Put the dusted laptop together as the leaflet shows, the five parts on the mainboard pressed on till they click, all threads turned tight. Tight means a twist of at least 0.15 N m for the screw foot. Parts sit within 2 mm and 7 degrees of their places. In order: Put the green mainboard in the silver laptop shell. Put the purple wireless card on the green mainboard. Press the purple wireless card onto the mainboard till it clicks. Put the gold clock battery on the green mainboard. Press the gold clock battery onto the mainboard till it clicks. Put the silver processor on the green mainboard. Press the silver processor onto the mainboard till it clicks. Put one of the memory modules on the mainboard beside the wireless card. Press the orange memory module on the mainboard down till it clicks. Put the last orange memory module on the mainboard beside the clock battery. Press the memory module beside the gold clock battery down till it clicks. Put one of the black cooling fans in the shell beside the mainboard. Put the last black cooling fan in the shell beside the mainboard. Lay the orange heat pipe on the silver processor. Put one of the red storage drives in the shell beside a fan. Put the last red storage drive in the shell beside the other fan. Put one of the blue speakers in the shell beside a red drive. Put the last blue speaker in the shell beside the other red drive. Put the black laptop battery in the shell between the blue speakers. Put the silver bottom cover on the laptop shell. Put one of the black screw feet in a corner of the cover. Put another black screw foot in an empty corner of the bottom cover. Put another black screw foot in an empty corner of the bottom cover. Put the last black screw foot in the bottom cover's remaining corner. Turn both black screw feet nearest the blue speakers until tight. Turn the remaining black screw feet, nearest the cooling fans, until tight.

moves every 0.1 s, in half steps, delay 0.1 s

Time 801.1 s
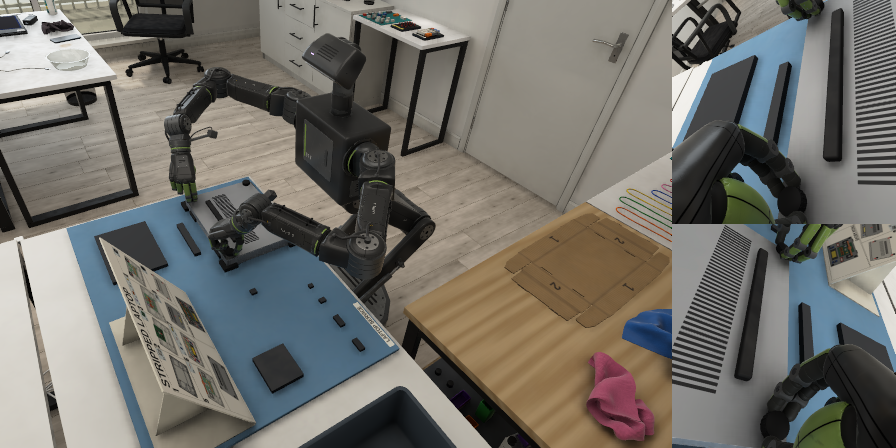C539 R403719549499600500518500402018t515529624i524562626m506563625r490540564l479539557e412664646 L445720490500600500588500452018t516470624i524437625m506437625r490460564l479461558e534675444

R502498500500574500500 L502498501500574502500
R502498501500574500500r500500497l500500498 L502496501500574500500r500500497l500500498
R500498502500576500500i499493497m499493497r500500497l500500498 L500498502500576500500e442504516
R500498502500582500500 L500498502498582500500r500499497l500500498
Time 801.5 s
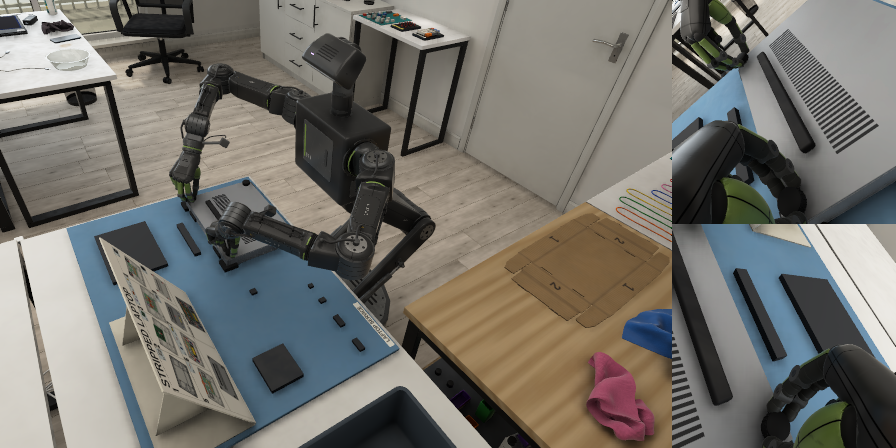C539 R403718549499600500457499410018t514530624i524562626m507563626r491540560l479539554e413662647 L445720490500600500543500410018t515471624i524438625m506437625r490460560l479460554e523678447

R500498502500590500500r499501498l500501498 L502496501498590500500
R500498500500598500500 L502498501498596500500e417488534
R500498500500602500500 L500498500498600500500r500499498l500499498
R502496501500604500500r500501499l500501499e477492392 L500496500498604500500e416480546
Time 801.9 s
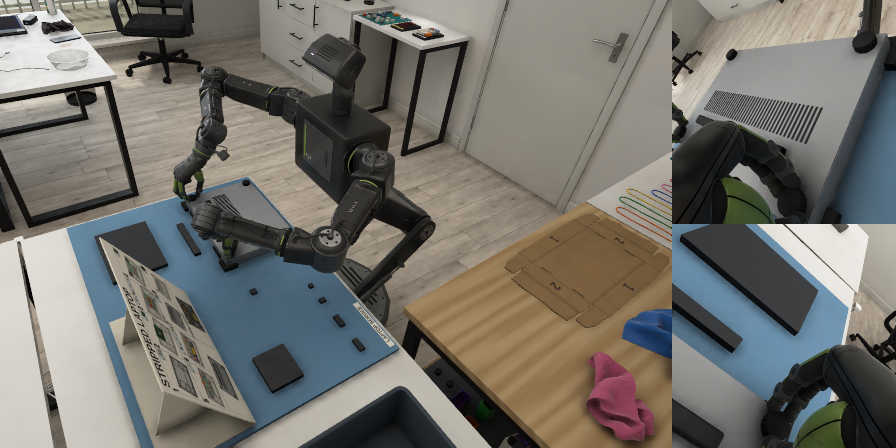C539 R403718549499600500414499449017t515530624i524562625m506562625r490540558l479540552e409662638 L445720490499600500485500401018t515471624i524439625m506438625r490460558l479460553e511677452

R502496501500604500500 L500498502498604500500e427462546
R502496501502574500500 L500496502498572500500r500499499l500499499e452460532
R502496501502532500500m500494498r500501499l500501499 L502496501498530499500
hold
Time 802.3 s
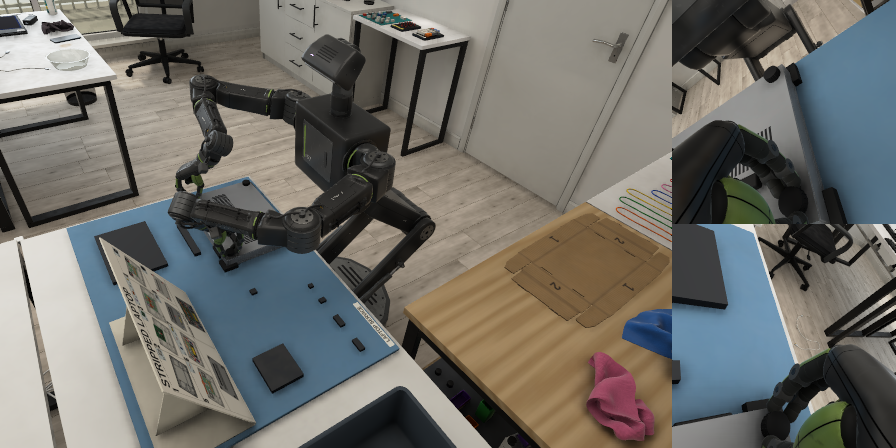C539 R403718549500600499401500517017t515530624i524562625m506563625r490541557l478541551e405662618 L445720490499600500425500434018t516471624i524438625m506438625r490458556l478459551e496671460

Lt499487497r499498500
Rt502511497i498493498r500501499 Lt499489497i499506498m500504499r499499500
Rt501505499i499497499m500497499 Lt500495499i499503500m500502500
R502496501500496500500t500499500i500501500m500501500r500499500 L500496500500496502500t500501500i500499500m500499500r501501500e500486498
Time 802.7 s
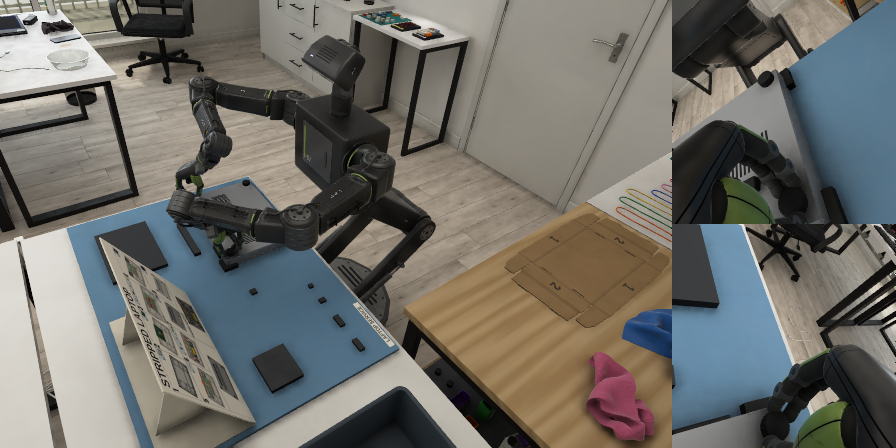C539 R403718549500600499402500518018t515530624i524562625m506563625r490542556l478542551e405662617 L445720490500600500424500435018t516471624i524438625m506438625r490457556l478458551e496671461

R502494501500464500500t500497500i500502500m500503500r500499501e502492534 L500494500500464502500t500503500i500497500m500497500e521480483
R502494501498422500500t500496500i500504500m500505500 L502494500500422500500t500504500i500496500m500496500
R502494501498398500500t500492500i500509500m500509500r500500503l500499503 L502496501500400500500t500508500i500491500m500492500r500502502l500501501
R502498501500392500500t500495500i500508500m500507500r500499504e525506607 L502498500500394500500t499505500r499501503l501502505
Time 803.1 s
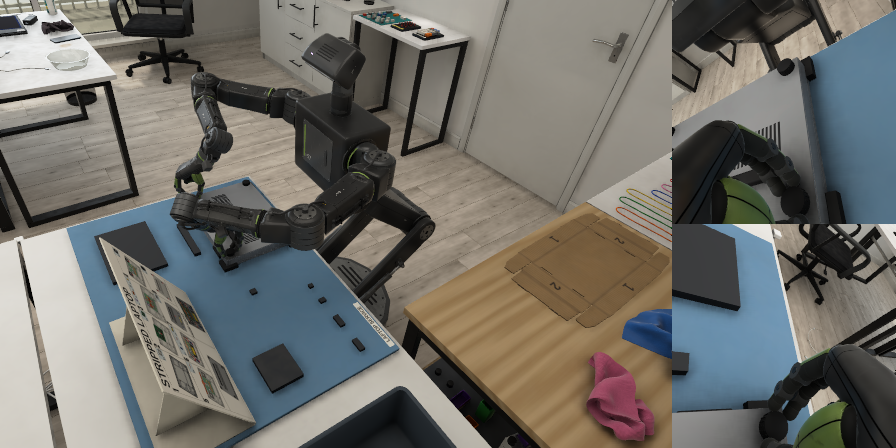C539 R403718549500600499401500490023t515527624i524564625m506566626r490541556l478542551e406661625 L445719490499600500446499416024t516474624i524435626m507435625r491458556l478458551e501668457

R502496500498396500500m500504500r499501505l501498506 L502496500500396502500i499495500r499501508l500501504
R502496500498400500500i499501500r500499505l500499503e529490569 L504498499500400502500l501501506
R502498501498408500500r500499504l500500503e524474548 L504498499502408501500e578490474
R500496500498418500500r500499503l500500502 L502498500502418501500r500500502l501501504
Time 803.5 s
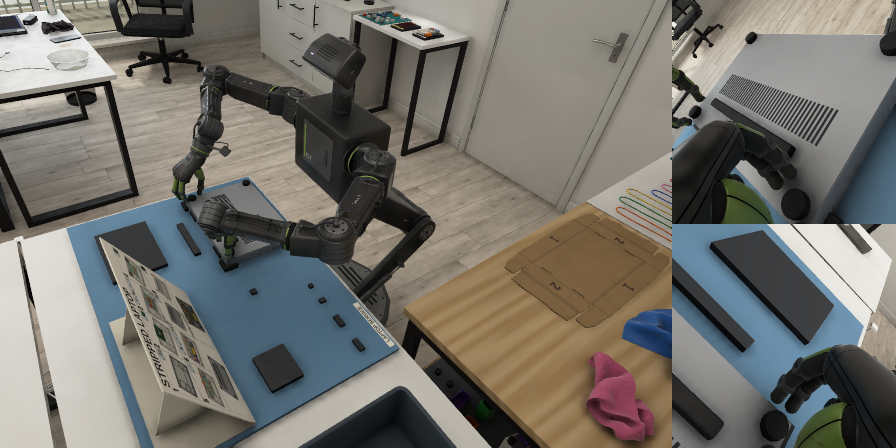C539 R403718549499600501436500423035t515522624i524572625m506572626r490541562l478540556e412661644 L445719490500600499519499402036t515479624i524428626m507428625r490460563l478460555e519669447

R498496500498426500500r500500502 L500498500500426502500r500500502l500500502
R498500500498430499500r500500502 L502500501500428500500t500499500e543460492
R500498500498430500500l500500501 L502496500500430500500l500500501e529436499
R502498500498430500500e489508480 L502496500500432502500
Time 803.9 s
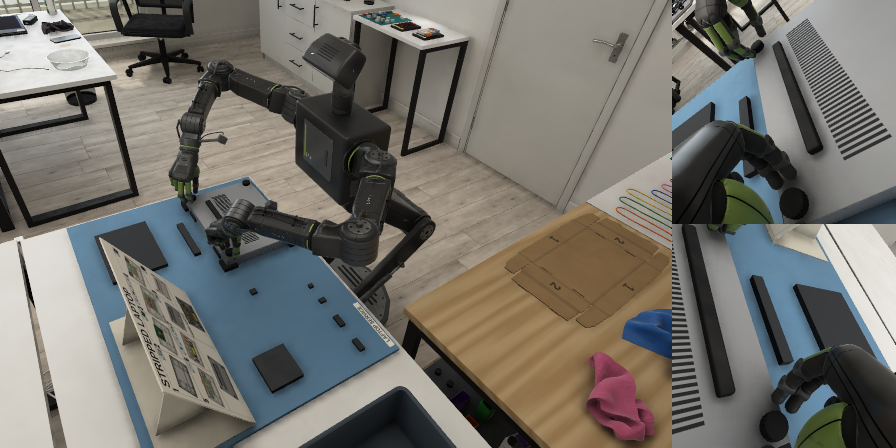C539 R403718549499600500488500401035t515522624i524572625m506572626r490540565l478540558e413659648 L445719490500600499570500429036t515479624i523428626m507428625r490460566l479461559e530664444

R502498501500432500500 L502498501502432501500
R502496500498432500500 L500496502502432501500
R502500500500430500500l501499501 L502502501502432500500
R502498500500430502500 L500498502500430500500
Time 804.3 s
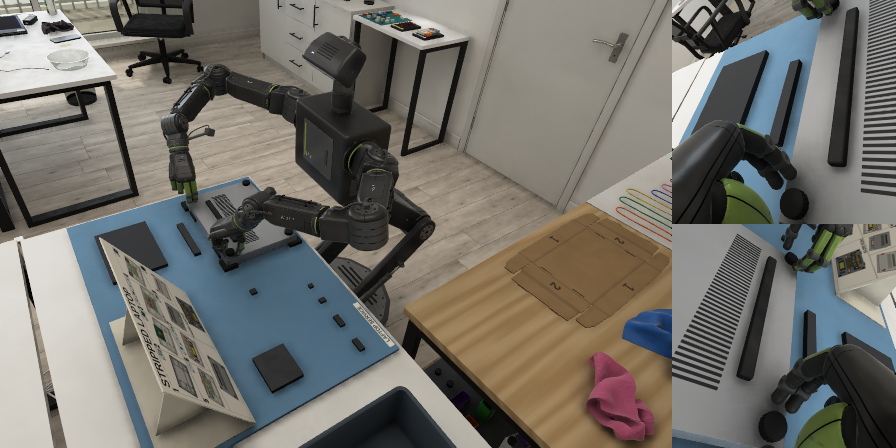C539 R403718549500600500539500408035t515522624i524572625m506572626r490540566l478540559e411662643 L445719490500600500596500472035t515478624i523428626m507428625r490460566l479461560e533654445

R502498500500422502500e481506435 L500496500500420500500
R502498500500410500500 L500496500500410500500e444494515
R502498500500402500500 L500498500500402500500
R502498501500396500500e488502404 L498496500500396500500e405488534
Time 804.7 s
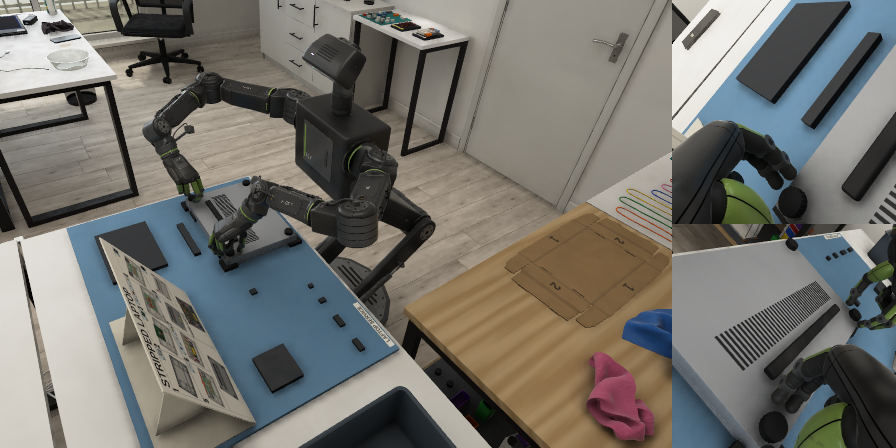C539 R403718549500600500584500445035t515522624i524572625m506572626r490540566l479539559e407664629 L445719490500600500596500529035t515478624i523428626m507428625r490460566l479461560e526654447

R500500502500392502500 L500500500500392500500
R500502500500392502500e499496410 L502502501500392500500e401502552
R502502500500424500500 L504502501500422500500
R502498501500468500500 L502498501500466498500
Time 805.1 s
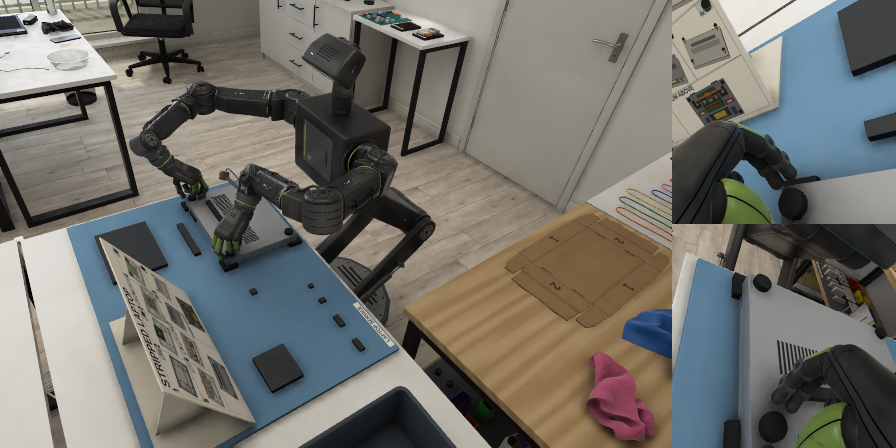C539 R403718549500600499598500521035t515522624i524572625m506572626r490540566l479539559e405664610 L445719490499600500547500588035t515478624i523428626m507428625r490460566l479461560e506653455

L502498501500492498500
R502498501
R502498500502500501500t500502500i500497500m500497500 Lt500498500i500504499m500503500
R500500500t500505500i500495500m500494500 L504500499t500495500i500507500m500505500
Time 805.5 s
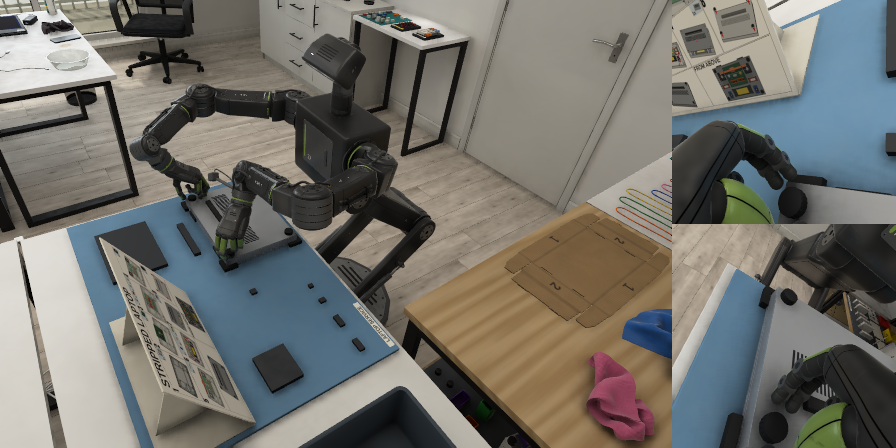C539 R403718549501600499594500534035t515522624i523572625m506572626r490540566l479539559e405664607 L445719490499600500533501594035t515478624i523428626m507428625r490460566l479461560e502653457

R500502500501502504500i500495500 L504502499500502498500m500505500
R502502500501504504500t500504500i500495500m500494500 L504502499500504498500t500495500i500505500m500505500
R502500501500504502500t500504500i500495500m500494500 Lt500496500i500507500m500505500
R502498501500504500500t500504500i500495500m500494500 L502498501500502500500t500496500i500507500m500505500
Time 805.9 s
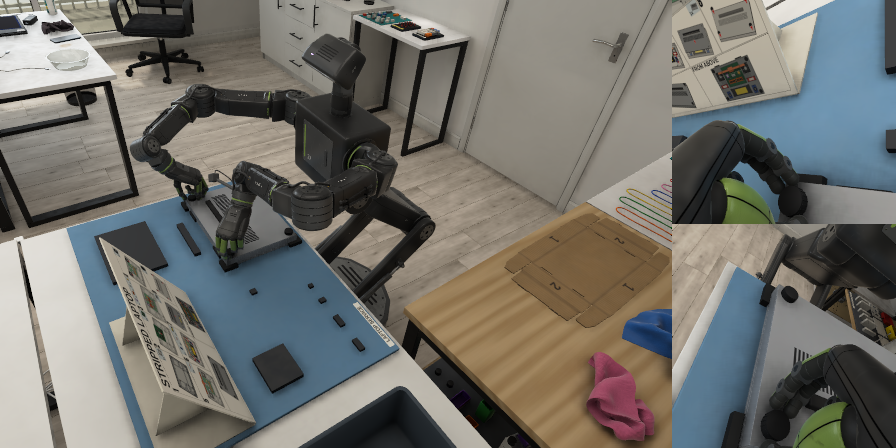C539 R403719549499600500594501533025t515526624i523566626m506566626r490540566l479539559e405664606 L445720490500600499535500594024t515473624i523435626m507434625r490460566l479461560e503653457

R500498500500504500500t500504500i500494500m500497500 L502498501500504500500t500501500i500501500m500505500
R500498500500504500500t500503499i500498499m500498498 Lt500496499i500504498m500502499
R502498500500506500500t501507498i499496498m500495497r500501498l500500498 L502500501500506500500t500491498i499506498m500504498r500500498l500500498
R500498502498534500500t501512496i499494497m500493496r500500497 L500500502502536500500t501486496i499508497m499505497r500500497l501500497
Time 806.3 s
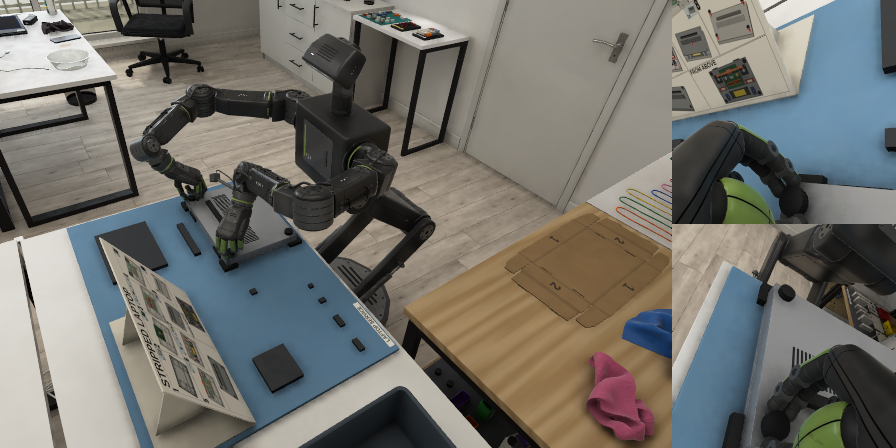C539 R403719549499600500595501531020t515528625i524564626m506564626r490540566l479539559e405664607 L445720489500600499536500593021t516473625i524436626m507437626r490460566l479461560e503653457

R500498502498576500500t501510497i499494498m500494498l501500497e498500560 L500498502502576500500t500488497
R502498500499600502500t501510497m500494498r500500497 L502498501500600500500t501489497i499507498r500500497l501499497
R502496500499606502500t502511497i499493498r500500497l501501497 L502498501500606502500m500505498r500500497e597504459
R500496502498602500500r500500497 L502498501500602502500t501488497l500500498
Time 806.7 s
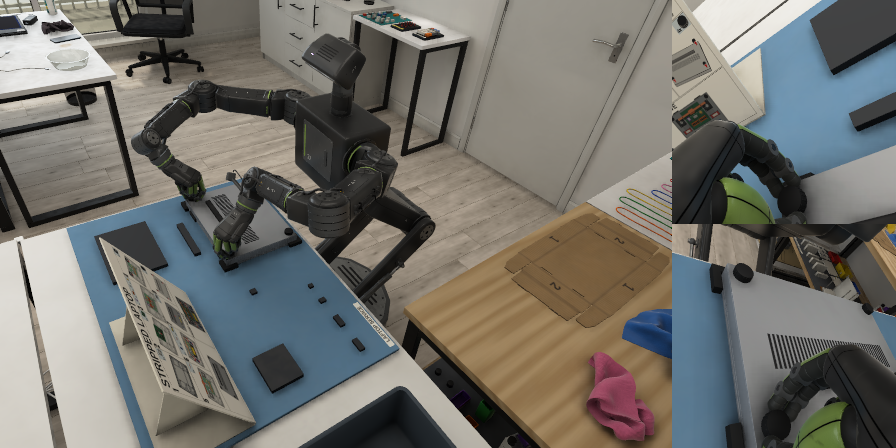C539 R403719549498600500599502485019t515530624i524563625m506563625r490540563l479539557e405664618 L445720490501600500575499566019t515471624i524437625m506437625r490460563l479461557e514653451

R500496502498594499500r500500497l500500498e517492582 L502498501500594500500i499508498r500500497l500500498e573498479
R500496500498586500500r500500497l500500498 L502498501502584500500m500506498l500500498e551490490
R500496502498576500500 L502498501502574500500r500499497l500499498
R500496502498568500500 L502498501502568500500
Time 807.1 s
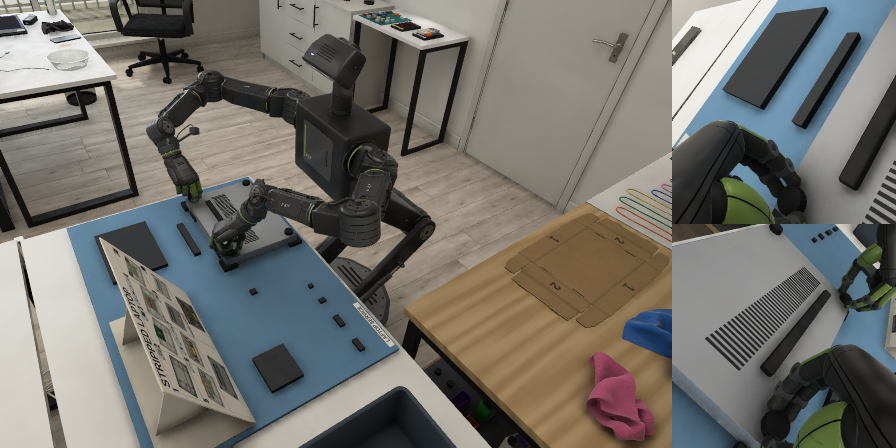C539 R403719549498600501565502424018t515529624i524563625m506563625r491540559l479540554e408663636 L445720490501600499600499501018t515470624i524437626m506436625r490460560l479460554e530653446

R500498500498566500500r499501498l500501498e517482539 L502498501502566500500
R500496500498566500500 L502498501502566500500t502489497r500499498l500499498
R502496501500566500500t501510498i498494499 L502498501500566500500e487518499
R502498501500566500500t500507498i498495499m500496498r500502499l500501499 L502498501500568502500i498507498
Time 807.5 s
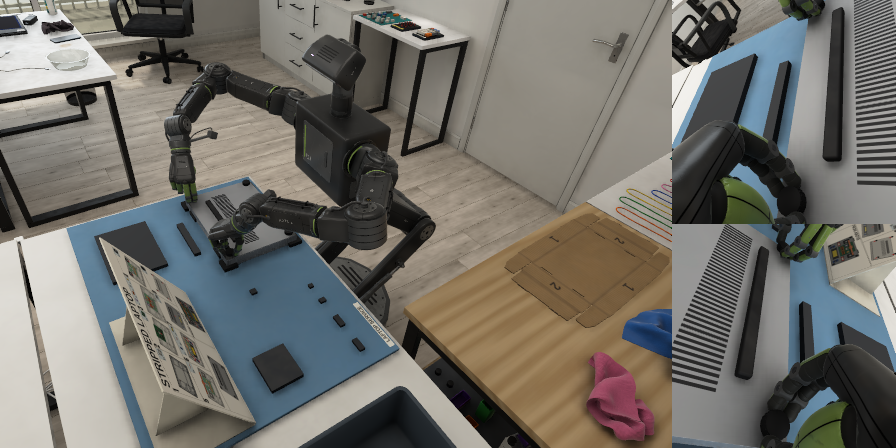C539 R402719549498600500520501402018t516529624i524563625m506562625r490541557l479541552e412660645 L445720490501600500588499453018t514470624i524438626m506436625r490459558l478459552e532655445

R502498501500568500500 L502498501500568502500r500499499
R502498501500568500500e503478497 L502498501500568500500e464530502
R502498501500568500500t501509498r500501499 L502498501500568500500
R500498502500572500500t502510497i499494498m500494498 L502498501500572500500
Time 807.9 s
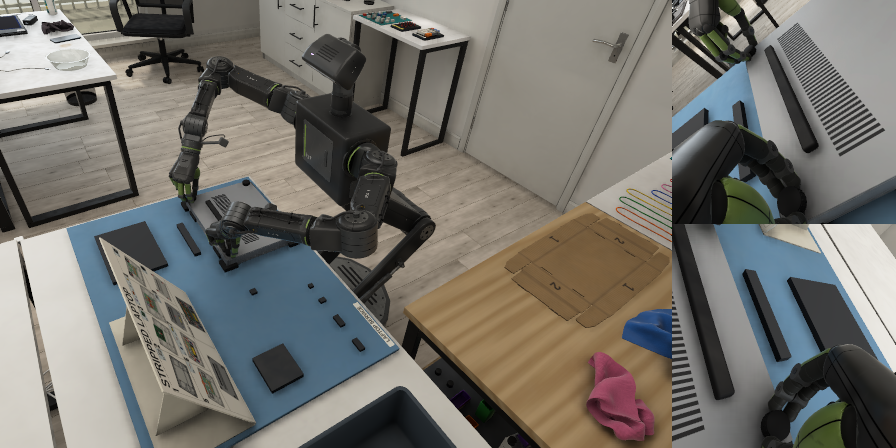C539 R402719549498600501470500405019t515529624i523563626m506563625r490542556l478542551e414655647 L445720490500600500555500417019t515471624i523438626m506437625r490458556l478458551e527661445

R500498502500580502500t502511497 L502498501500580500500e437512521
R500498500500586502500i499493498e480486441 L502498501500586500500
R502498500498596500500m499494498 L502498500498594500500
R500498500498604500500e476480399 L502498500500602500500
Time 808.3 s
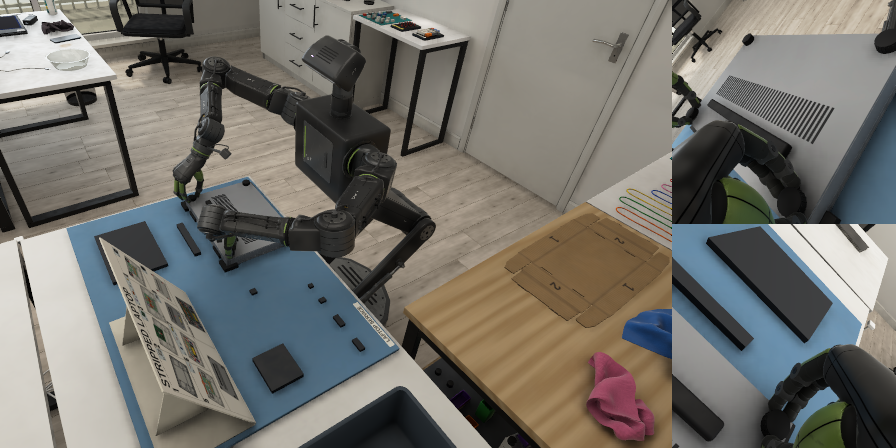C539 R402719549498600501423499437019t516529624i524564625m507563625r490543556l478542551e411653639 L445720490500600500500500400019t515471624i523438626m506437625r490458556l478458551e514664450

R500498502500608502500 L502498501500608498500
R500498502500602502500 L502498501498600500500
R502496501500564500500e497496435 L502498501498562500500
R502496501500524500500 L502498501498524499500
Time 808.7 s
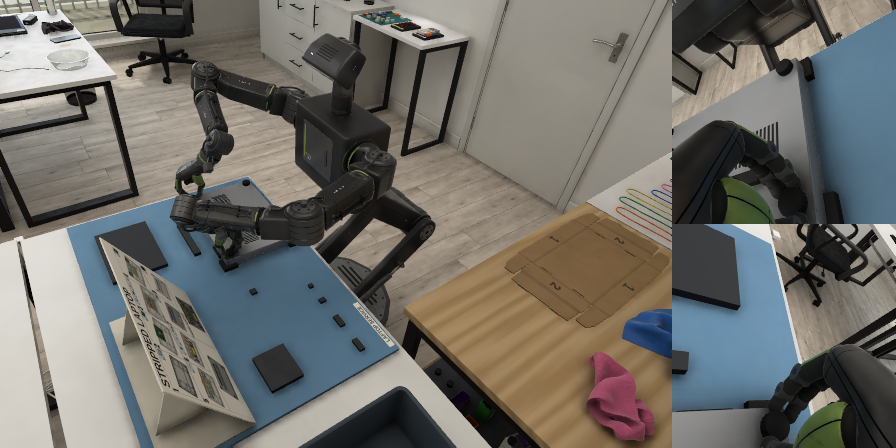C539 R403719549498600500400498508018t516528624i523563625m506561625r490543556l478542551e407651618 L445720490500600500431500427019t516471624i523438626m506438625r490458556l478458551e497665459

hold
L504498499500500500500
hold
Rt500509498i499496499m500497499 Lt500490497i499505498m500503498
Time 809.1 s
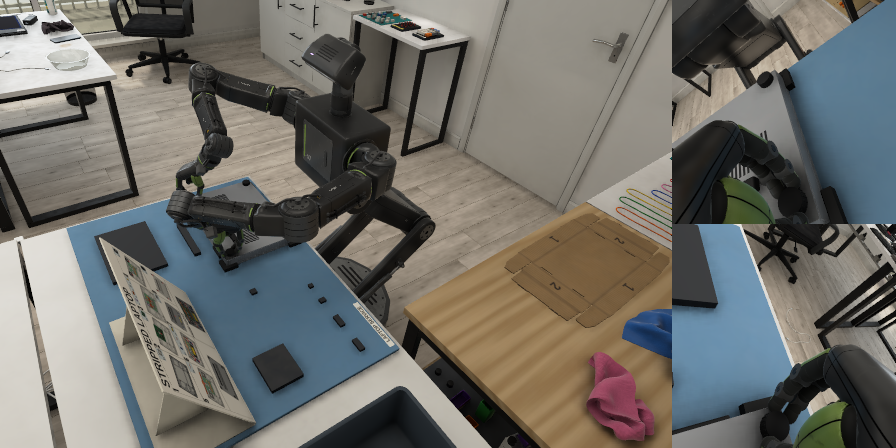C539 R403719549498600500402498518018t516529624i524563625m506561625r490543556l478542551e407650615 L445720490500600500424500435019t516471624i523438626m506438625r490458556l478458551e495665461

R502496501500498500500t500503500i500499500m500499500 L502496501498498500500t500497499i500502499m500501499
R502496501500490500500t500499500i500501500m500501500 L502496501498488500500t500501500i500499500m500499500
R500494500500452500500t500497500i500503500m500503500 L502494500500452500500t500503500i500497500m500497500e528496479
R500494500502414500500t500495500i500505500m500505500 L502492500500414502500t501505500i500495500m500495500
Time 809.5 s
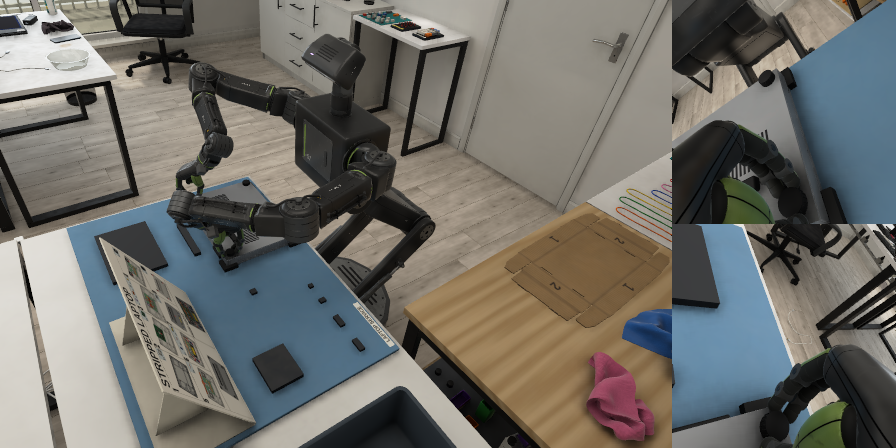C539 R403719549498600500401498510021t516527624i524564626m506563625r490543556l478542550e407650619 L445720490500600499430500429021t515473624i524437626m506437625r490457556l478458551e498665459

R502494501502396500500t499493500i500508500m500509500r500498504l500499504 L502494500500396502500t500507500i500489500m500492500r500500503l500501504e579494451
R504496501500392500500i500506500r500499503l500499503e523512606 L502496500500392500500t500504500i500492500r500501504l500501503
R502496501500400498500t499498500r500498507l501498506 L502498500500400500500i500496500r500502507l501502506
R502498501500410498500t500501500r500499504l500499503e522504567 L502496500500410502500r500501504l500500503
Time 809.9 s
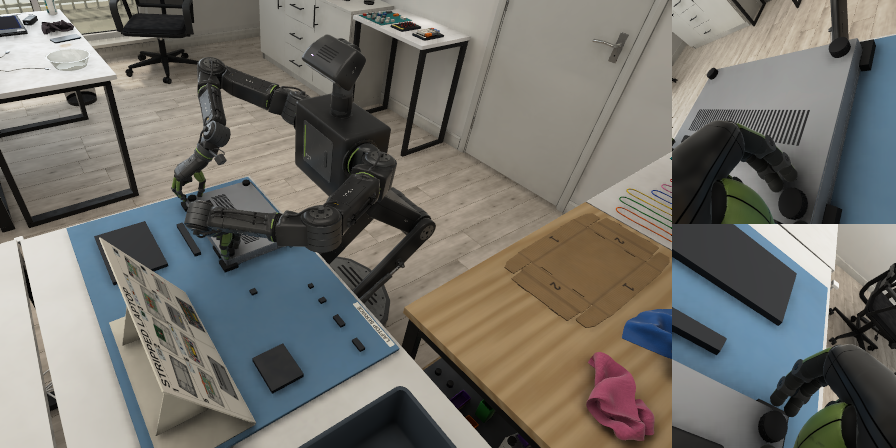C539 R402718549498600501420499440036t515520624i524571626m506571625r490541559l478541553e411652640 L445719490501600499498499400036t516479624i523427626m506429625r490458559l478460554e515663449

R502500500500416498500 L502500500500418502500r500500504l500500503
R502496500498424500500r500500502l500500502 L500498500500426502500r500500502l500500502
R500498500498430500500r500500502 L502498501500432502500r500500502e545472491
R498498500498434500500r500500502 L502496501500434500500r500500502
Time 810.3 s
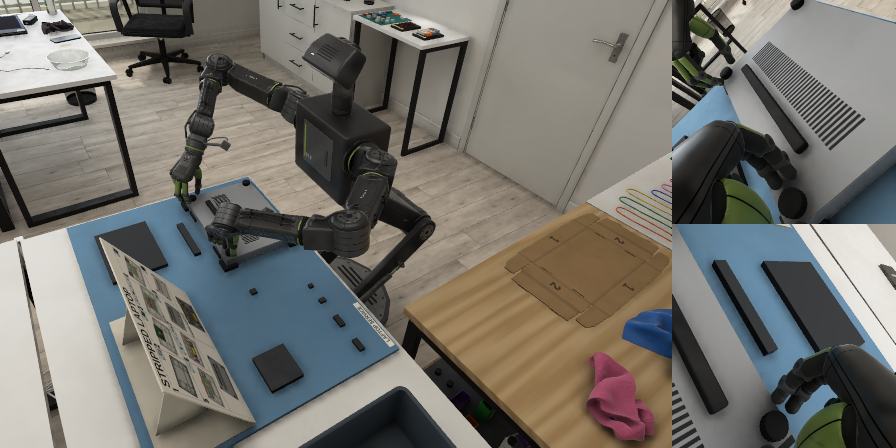C539 R403718549498600501462501407035t515522624i524572626m506572625r490540563l478540556e414653646 L445719490500600499548499412036t516479624i523428626m506428625r490459564l478460557e525661446

R500498500500436500500r500500502l501500502e495522497 L502496500500436500500r500500502l501500501e527458500
R502498500500436500500r500500502 L500498500500436500500r500501501
R502498500500436500500 L500498502500438502500r500501501
R502498500500436500500 L503498503500438500500l500501501
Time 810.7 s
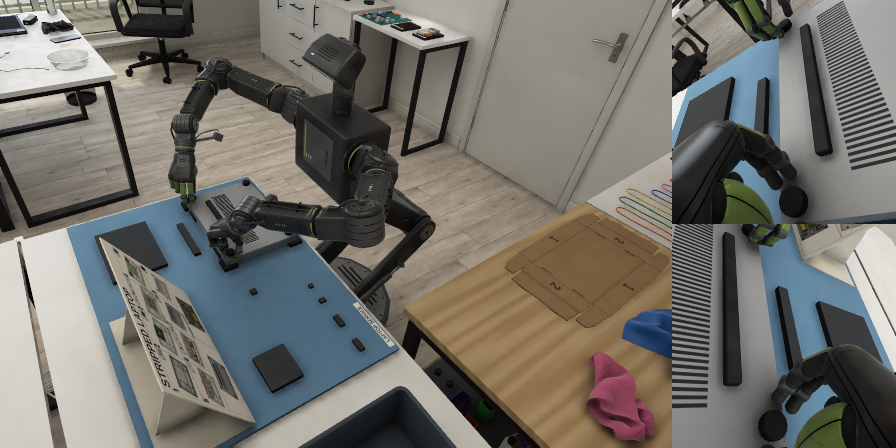C539 R402718549498600501510501400035t515522624i524572626m506572625r490540565l479539559e413657646 L445719489501600499584499445036t516479624i523428626m506428625r490459566l479460559e531652446

R504498501500438500500 L502498501500438500500e497494503
R504498501500438500500 L502498500500438500500e497522495
R502498500500434500500 L501498498500434500500
R502498500500424500500 L500498500500422502500
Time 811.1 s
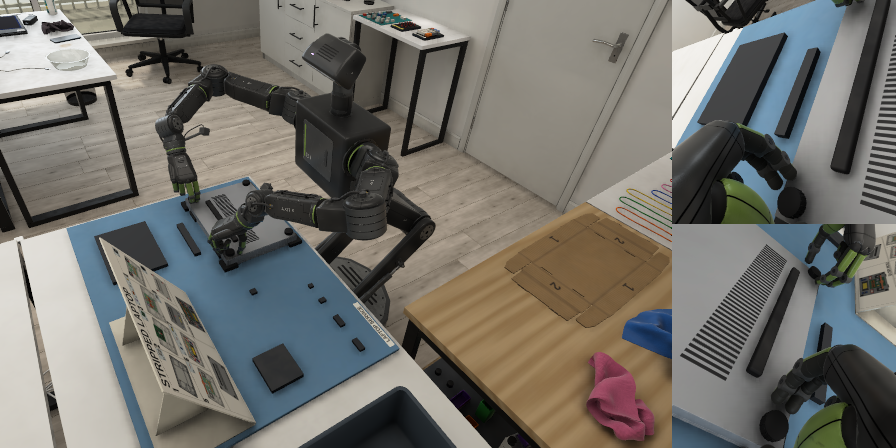C539 R403718549498600500554501416035t515522624i524572626m506572625r490540566l479539559e410661639 L445720490501600499599499487036t516479624i523428626m506428625r490460566l479461560e531650446

R500498502500414500500e483502426 L498498500500412502500
R500500500502404500500 L500498500500404500500e424486526
R502498500502396501500 L502498501500396500500
R502500501502392500500 L500498500498392500500
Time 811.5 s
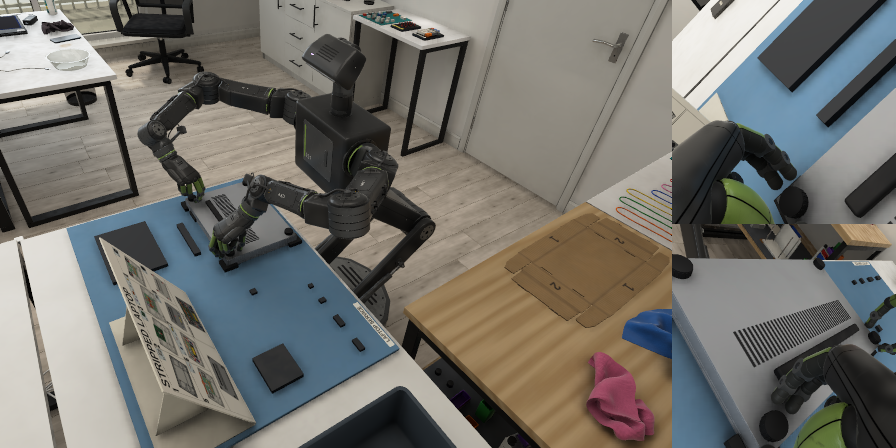C539 R403718549499600500593501464035t515522624i524572626m506572625r490540566l479539559e406662623 L445720490501600500588499548036t516479624i523428626m506428625r490460566l479461560e520649449

R500502502502394500500e502500411 L502502501500394498500e403504551
R502502500500428500500 L502502501500426498500
R502498500500472502500
hold
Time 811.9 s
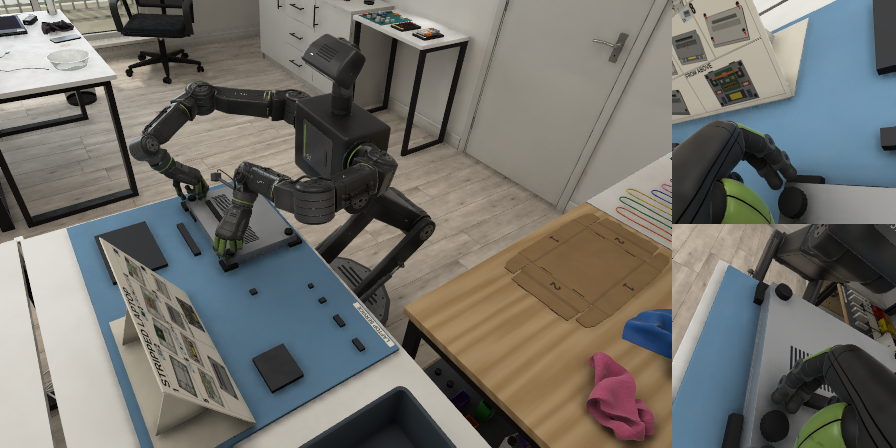C539 R403719549500600499595500532035t515522624i524572626m506572625r490540566l479539559e405662606 L445720489500600500536500593036t516479624i523428626m506428625r490460566l479461560e503649458

L502496501
Rt500503500i500496500m501496500 Lt499496500i500504500m500503500
Rt500505500i500494500m501495500 Lt499495500i500505500m500504500
R502500501m500495500 Li500506500m500504500
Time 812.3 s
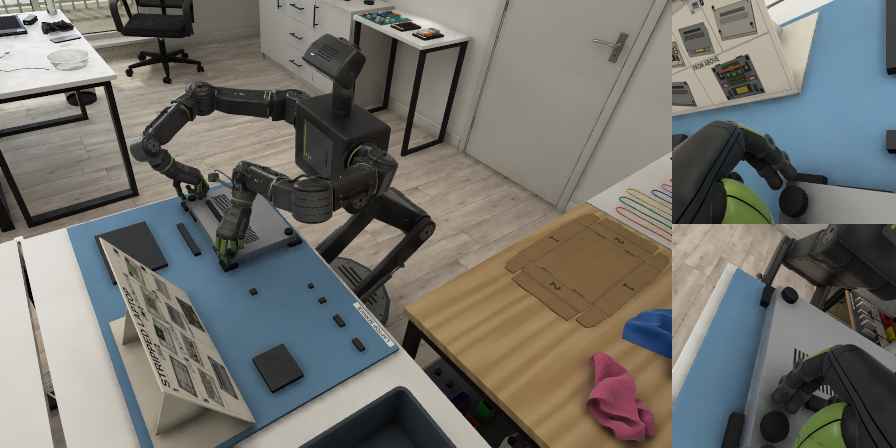C539 R403719549499600500594501534032t515523624i524570626m506570625r490540566l479539559e405662606 L445720490500600500534500594032t515477624i523430626m506430625r490460566l479461560e502649458

R502500501500502500500t500504500i500494500m500495500 L502500500500502500500t500496500i500506500m500504500
R502500501500504500500t500504500i500494500m500495500 L502500501500504500500t500496500i500506500m500504500
R502498500500504500500t500504500i500494500m500495500 L502498501500504500500t500496500i500506500m500504500
R502498500500504500500t500499500i500499500m500494500 L502498500500504500500t500496500i500501499m500504500
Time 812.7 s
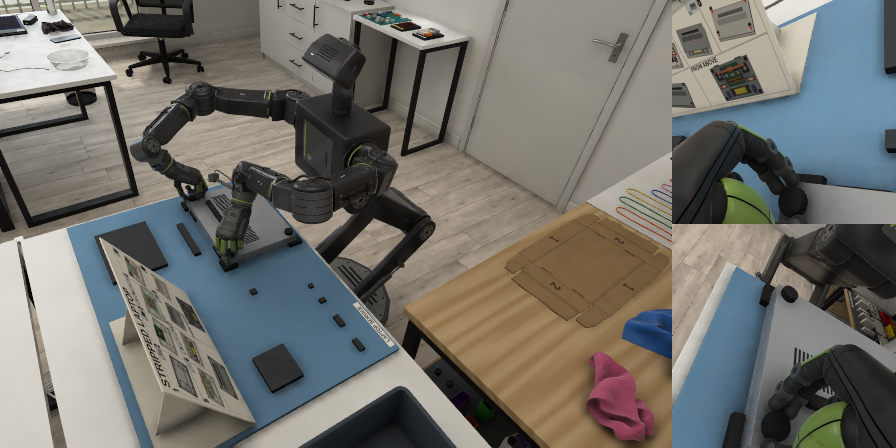C539 R403719549499600500594501533022t515527624i524564626m506565626r490540566l479539559e405662606 L445720490501600500535500594023t515473624i524435626m506434625r490460566l479461560e502649458

Rt500504499i499497499m500498499 L502498500500504500500t500501500m500505500
R500498502498506500500t500509498i499495498m500496498r500500498l500500498 L502498501500506500500t500498499i500504499m501500500
R500498500498538500500t501514496i499492497m499495496r500500497 L500498502500538500500t501492498i499507499m500502499r500500499l500499499
R502498500500580500500t501511497i499494498m499495497l501500497e498502562 L500498502500580500500t501489497i499508498m500503498r500500497l501500497e564496465
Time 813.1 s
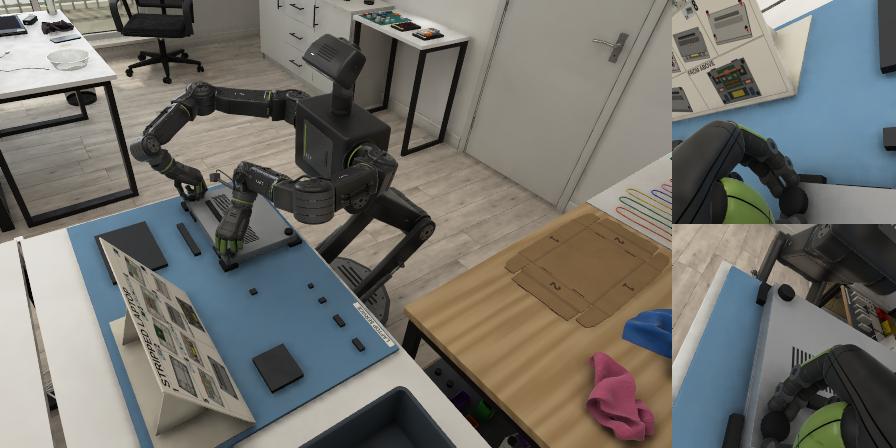C539 R403719549499600499596501527020t515528624i524563626m507563626r490540565l479539558e405663609 L445720490501600500541500591021t515472624i524436626m506436626r490460566l479461560e505649456

R502498500500602500500t502511497i499493498m499494497r500500497 L502498501500602500500i499507498
R502496500498606500500r500500497l501500498e508496595 L504498501500606502500t500490497m500504498r500500497l501500497e595506459
R502496500498600500500m500494498l500500498 L504498499500600502500t500489497i499507498m500505498r500500497l501500497
R500496500498592500500r500500497l500500498 L502498500502592500500t500488497i499508498e569500480
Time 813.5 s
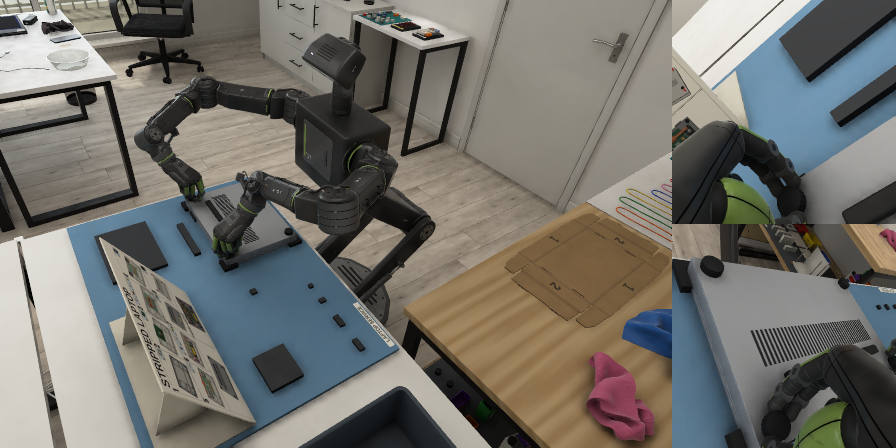C539 R403719549499600500589501455019t515529624i524562625m506563625r490540561l479540556e407662628 L445720490501600499592500540018t515470624i524437626m506436625r491460563l479461556e524650448

R500498500498584500500 L502498500502584500500m500506498r500500497l500500498e549490491
R500498500498574500500r500501497l500501498 L502498501502574501500i498508498r499500497l500500498
R500496500498566500500 L502498500500566502500
R500496500500564500500e517474537 L502498500500564500500r500499498l500499498
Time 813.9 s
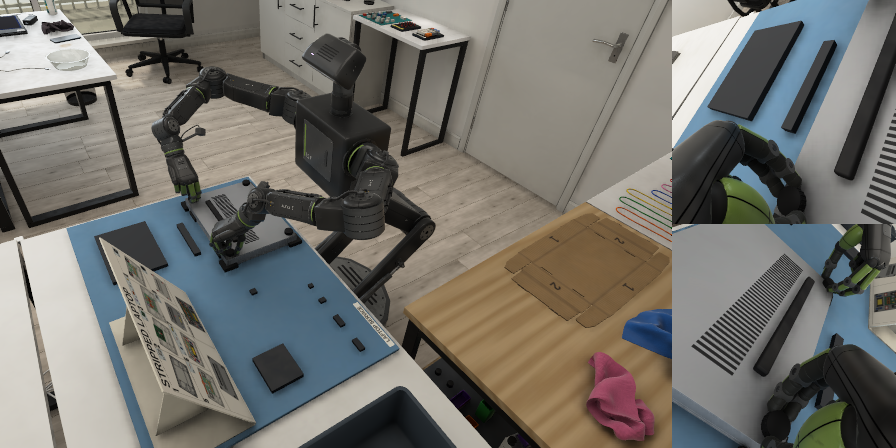C539 R403719549498600500553501415019t515529624i524562625m506563625r491540559l479540554e410661639 L445720490501600500599499487018t515470624i525438626m506436625r491460560l479461554e531649447

R500498502500564500500t501512497r499501498l500501498 L502498500500562500500e496510499
R500498502500562500500 L502498500500562500500
R500498502500560500500 L500498500500562500500t501488497r499499499l500499499
R502498501500562500500 L502498500500564500500
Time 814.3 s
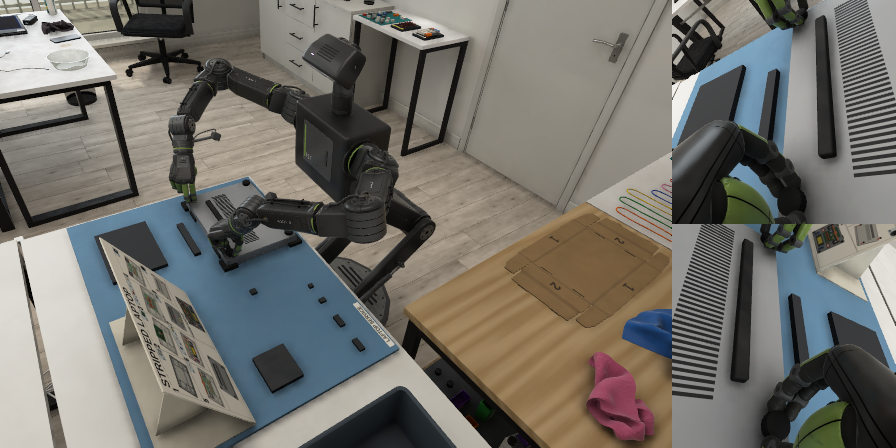C539 R403719549498600500509500400019t515529624i524563626m506563625r490542557l478541551e413656646 L445720490501600499583499445018t515470624i524438626m506437625r491460558l479460552e531652446

R502498501500566500500t501511497r500502499e503496505 L502498501500566502500
R502498501500568500500 L502498501500568502500r500499499l500499499
R500498502500570500500 L502498501500570500500e451518511
R500498500500576500500 L502498501500576500500
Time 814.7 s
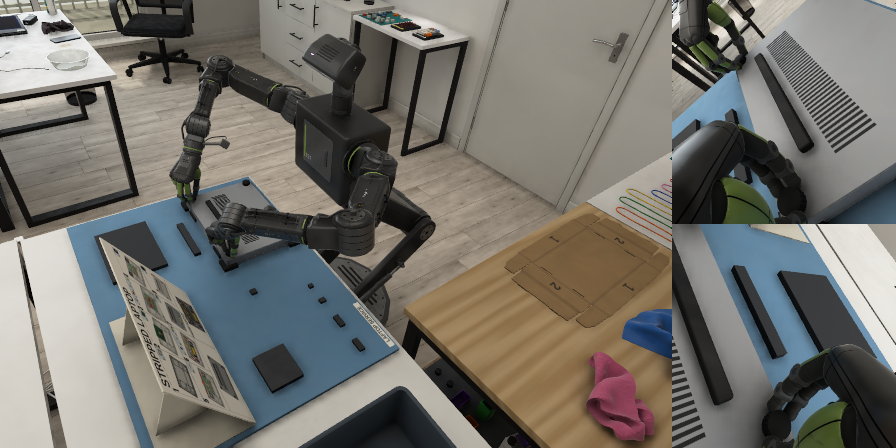C539 R403719549498600500462500408019t515530624i524563626m506564625r490543556l478541551e414655647 L445720490500600500548500412018t516470624i524438626m506437625r490459557l478459551e525660446

R500498500500584500500 L500498502500584500500r500498499
R500498502500594500500 L502498501500592500500e419512533
R500498502500602500500 L502498501498600500500
R500498502500608502500e480482388 L502498501498606500500
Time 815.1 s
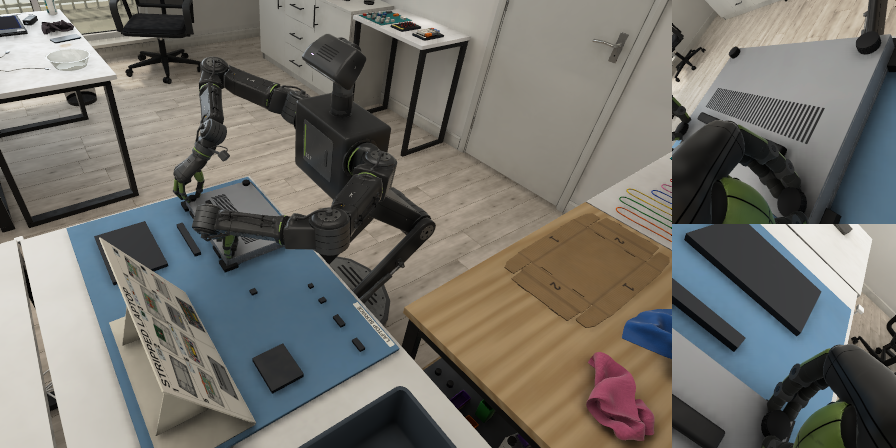C539 R403719549499600500415499447019t515529624i524563626m506564625r490543556l478541551e410653637 L445720490500600500488500401018t515471624i524438626m506437625r490457556l478458551e511664451

R500498502500608502500 L500498502500608500500
R500498502500576502500 L500498502500576498500e442496542
R503496503500532500500 L502498501498532499500
R503496503
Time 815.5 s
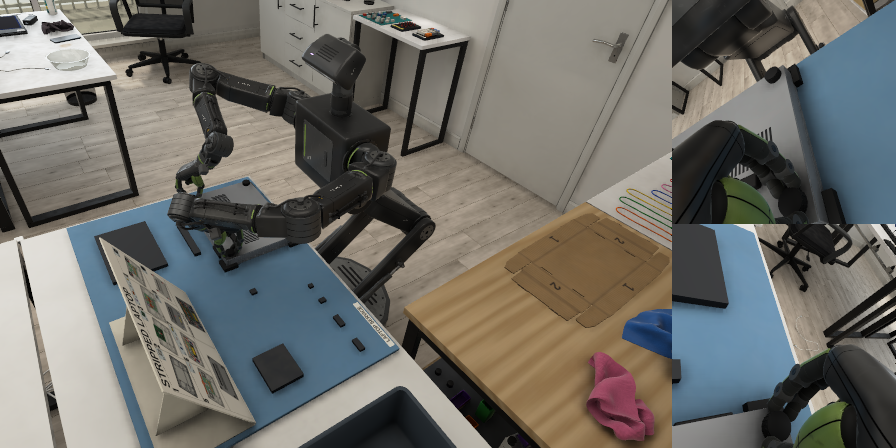C539 R403719549498600499401499515019t515529624i524562625m506563625r490543556l478541551e407651616 L445720490501600501427501432018t516471624i524438626m506438625r490457556l478458550e496664461

L502498501498502500500t498487496i499507498m500504498
hold
Rt502511497m500495498 Lt499488497i499506498
Rt501505499i499497499m500498499 L502496501500498500500t500495499i499502499m500502499
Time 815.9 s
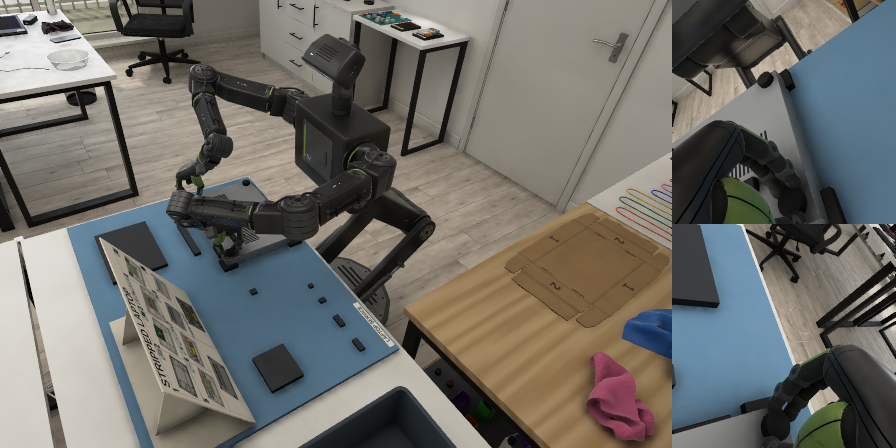C539 R403719549499600499402499518019t515529624i524562625m506563625r490543556l478541551e407651616 L445720489501600500424500435018t515471624i524439626m506438625r490457556l478458550e495664461

R500496502500496500500t500499500i500501500m500501500 L502496501500494500500t501501500i500499500m500500501
R500494502500464500500t500497500i500503500m500503500 L502494501499464502500t501503500i500497500m500498500
R500494502500422500500t500496500i500504500m500504500e508496576 L502494501499424502500t501504500i500496500m500496500e551500465
R502494501500398500500t500493500i500509500m500507500r500499502l500499502 L502494500500398500500t501507500i500490500m500491500r500501502l500501501
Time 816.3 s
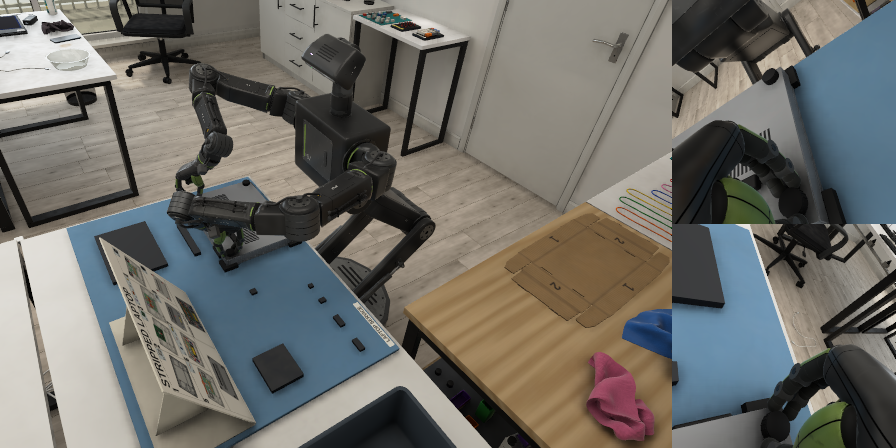C539 R403719549499600499400499507022t515527624i524564626m506565625r490543556l478541551e407651619 L445720490500600499432500427022t515473625i524437626m506436626r490457556l478458550e497664459

R504496501500392500500t500495500i500507500r500498506l500498505 L502496500500392500500t500506500m500493500r500502506l501502505e585498451
R502496500500398500500t500498500r500498504l500499504 L502498500500398500500t499503500i500495500r500502504l500502504e583488460
R502496500498406500500r500497504e525508570 L502498500500408502500r500503504l501501506
R502498501498414500500r500498504l501499503 L502500500500416502500r500502504
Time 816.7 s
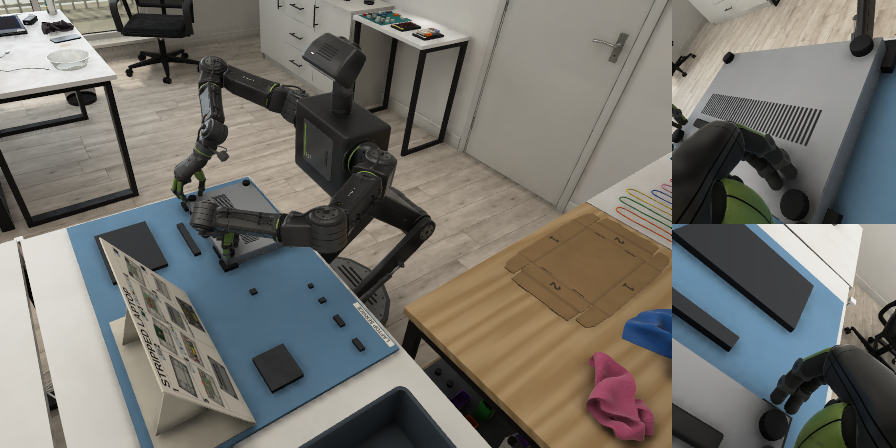C539 R403718549499600501422499437035t515521624i524572626m506571625r490541560l478540555e411653639 L445719490501600499501499400036t516479625i524427626m506429625r490459560l479460554e514662450

R500496500498422500500 L501496498500424502500t500499500l501500504
R500498500500430500500l501499503 L502500500500430502500l500500502
R500496498498434500500r500500502 L500496500500434502500r500500502e538460497
R500496498498436500500l500500502 L502496501500436500500l500500501
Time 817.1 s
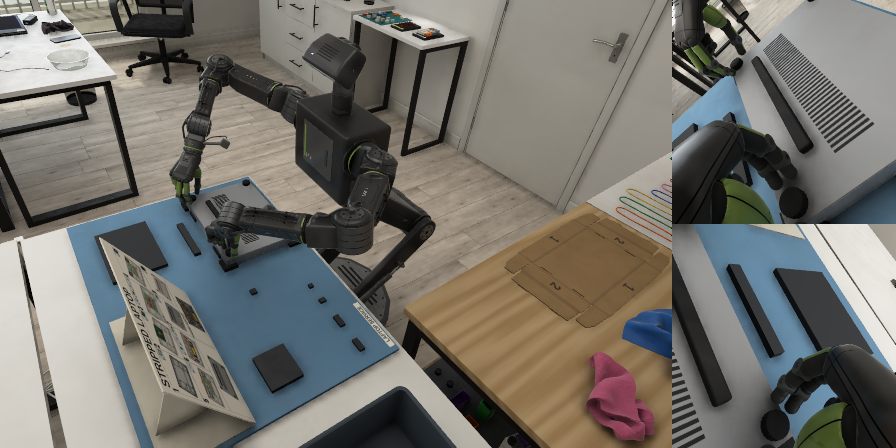C539 R403718549498600501471501404035t515522624i524572626m506572625r490539564l479539558e414654647 L445719490500600499556499417035t515478625i524428626m506429625r490461564l479461559e527658446

R500498502500438500500r500501501 L502498501500438500500r500499501
R502498501500440500500r500501501 L500498502500440500500r500499501e507446511
R502498500500440500500 L502498500500442500500
R502498500500440500500 L502498501500444500500e500472508
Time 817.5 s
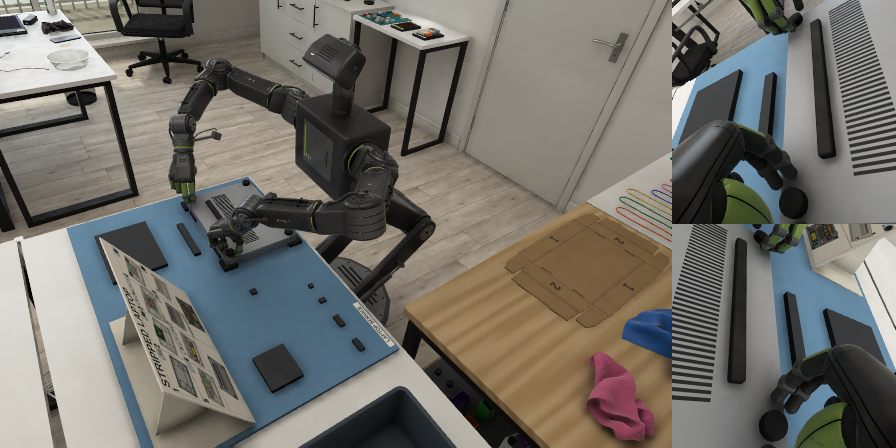C539 R403718549499600500516501401035t515522624i524572626m506572625r490540566l478539560e412657645 L445719490501600499587499451035t515478625i524428626m506429625r490460565l479461560e531647447

R502500501500442500500 L502500501500444500500e500510498
R502498500500444500500 L502498500500442500500e496532491
R502498500500436500500 L500496498500434502500e484532493
R502498500500424500500 L500498498500422502500
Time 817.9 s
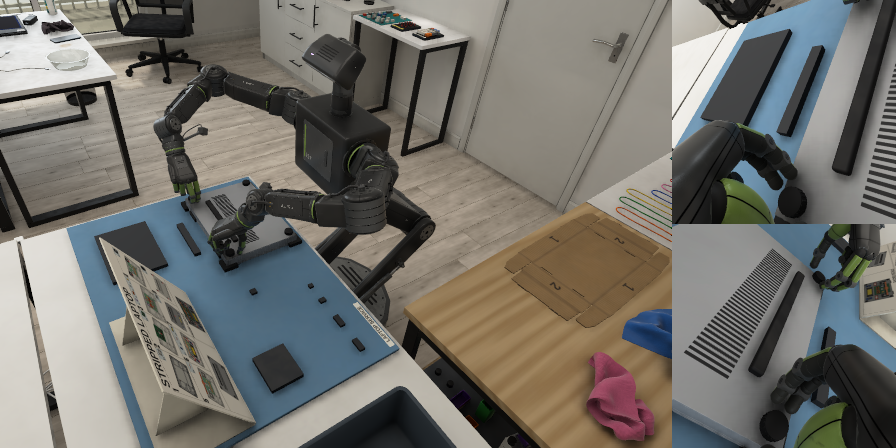C539 R403718549499600500557500418035t515522624i524572626m506572625r490540566l479539560e409660638 L446719490501600499600499491035t515478625i524428626m506429625r490460566l479461560e530647447

R502500500500412502500 L500498500500412500500
R502498501500402502500 L500496502500402500500e419490529
R502498501500396500500 L500498502498394500500
R500500500502392500500e496498402 L500500500498392500500e401492550
